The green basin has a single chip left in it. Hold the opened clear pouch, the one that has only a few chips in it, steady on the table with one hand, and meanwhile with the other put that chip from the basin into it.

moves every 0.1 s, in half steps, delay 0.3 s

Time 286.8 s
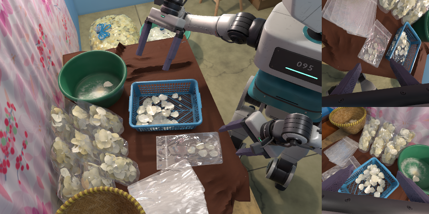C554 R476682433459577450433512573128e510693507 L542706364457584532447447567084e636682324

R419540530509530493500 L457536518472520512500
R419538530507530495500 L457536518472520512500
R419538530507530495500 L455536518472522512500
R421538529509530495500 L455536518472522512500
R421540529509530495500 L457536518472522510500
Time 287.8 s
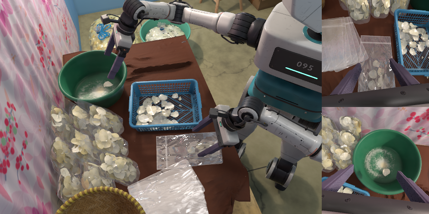C554 R431703451452587490485503599128e506682507 L517727374447585506491488599084e618683336

R476512509502510500500 L487510506491506505500
hold
hold
L500498498
hold
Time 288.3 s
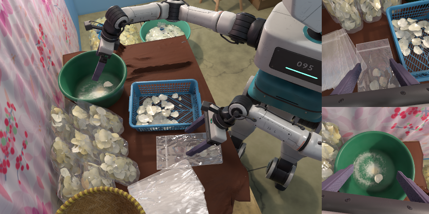C554 R421708455453588499498500600128e502677504 L511732377443582500501500600084e615684339

hold
R500504500502492498460
R500508500503484494460
R500514500503476492460
R500518502505468493500
R500520502507466491500
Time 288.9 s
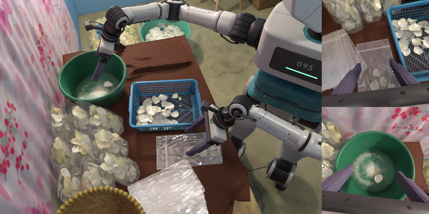C554 R421708455454589498494499600128e502678504 L511731376443582501501500600084e615684339

R500518502507466491500
R500518502505466491460
R501518504505466491460
R501518504507466491474
R502518502507466493500
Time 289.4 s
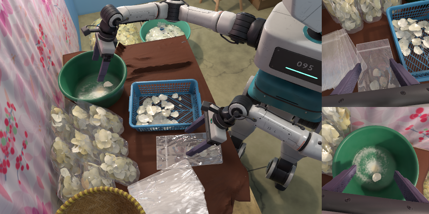C554 R421713456463593490464495593090e502677503 L511731376443582501501500600084e615684339

R502518502505466493500
R501520504505466491500
R501520504507466491500
R501520504507466491500
R501522506505466491500
